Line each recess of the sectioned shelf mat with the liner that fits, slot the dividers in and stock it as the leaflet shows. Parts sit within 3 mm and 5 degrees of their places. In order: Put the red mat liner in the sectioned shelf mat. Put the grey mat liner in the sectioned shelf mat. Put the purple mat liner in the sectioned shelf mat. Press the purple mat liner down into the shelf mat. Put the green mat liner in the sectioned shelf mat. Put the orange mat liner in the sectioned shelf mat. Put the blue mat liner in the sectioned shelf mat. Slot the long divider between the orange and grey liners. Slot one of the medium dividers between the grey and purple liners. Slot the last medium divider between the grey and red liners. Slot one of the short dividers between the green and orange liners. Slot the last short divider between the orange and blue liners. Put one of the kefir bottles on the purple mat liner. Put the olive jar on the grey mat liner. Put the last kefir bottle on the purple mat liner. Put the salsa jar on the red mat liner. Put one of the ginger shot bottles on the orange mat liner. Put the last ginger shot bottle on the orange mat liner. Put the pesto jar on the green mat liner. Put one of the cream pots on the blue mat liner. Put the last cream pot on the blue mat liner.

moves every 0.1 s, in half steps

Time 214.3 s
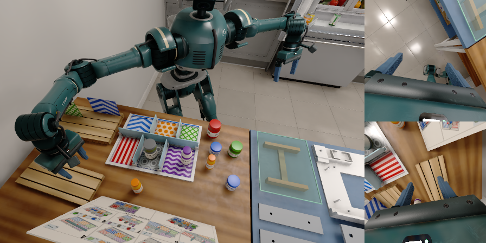C552 R419640310500600500460500408061e411604383 L627635426515596475414500449110e649604505

B500500499
B500502490
B501504474
B501507457
B501509443
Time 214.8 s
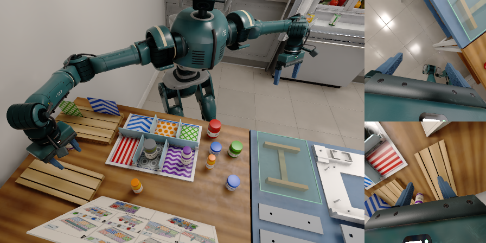C552 R407640320500600500452500412061e407604390 L625635417513596474410500457110e653604497

B501510436
B502510434
B502509440
B501508451
B501505467
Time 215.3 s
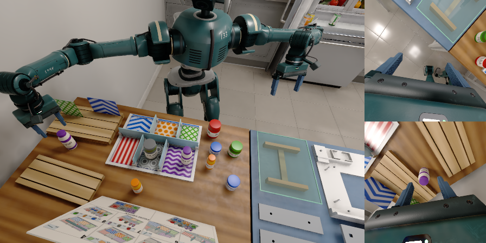C552 R385640346500600499436500423061e398604418 L617635399507596472403500475110e661604469

hold
hold
hold
hold
hold
hold
